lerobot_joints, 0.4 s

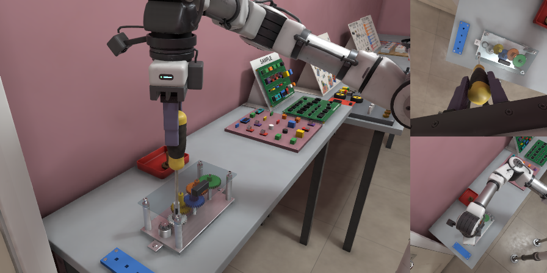R joints -20 107 -74 95 -73 104 -113, 411 470 1058, 2 1 -100, 79 -61 1, 33. Torso joints 590. Base. Camera 12 692 1275, 73 -52 -44, -58 -82 1
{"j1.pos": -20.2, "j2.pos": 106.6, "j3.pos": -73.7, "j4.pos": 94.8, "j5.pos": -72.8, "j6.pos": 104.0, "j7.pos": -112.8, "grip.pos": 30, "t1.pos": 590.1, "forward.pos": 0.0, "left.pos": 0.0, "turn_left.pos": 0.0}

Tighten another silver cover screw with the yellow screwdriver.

{"j1.pos": -19.9, "j2.pos": 106.2, "j3.pos": -74.4, "j4.pos": 95.4, "j5.pos": -73.2, "j6.pos": 103.2, "j7.pos": -110.8, "grip.pos": 21, "t1.pos": 590.1, "forward.pos": 0.0, "left.pos": 0.0, "turn_left.pos": 0.0}
